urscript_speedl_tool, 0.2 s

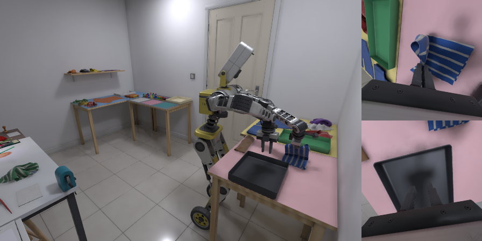R 510 542 939, 7 100 -5, 77 -9 -63, 30. L 752 568 1033, 34 85 41, -54 53 -65, 4. Base. Camera 1429, -1 34 94, 100 2 0

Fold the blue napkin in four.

speedl(in_tool([0.007, 0.003, 0.000, 0.00, 0.00, 0.00]), a=5) # right
rq_move(186) # right
speedl(in_tool([-0.002, -0.007, 0.005, 0.00, -0.01, -0.01]), a=5) # left
rq_move(240) # left
set_base([0.001, 0.000, -0.01])
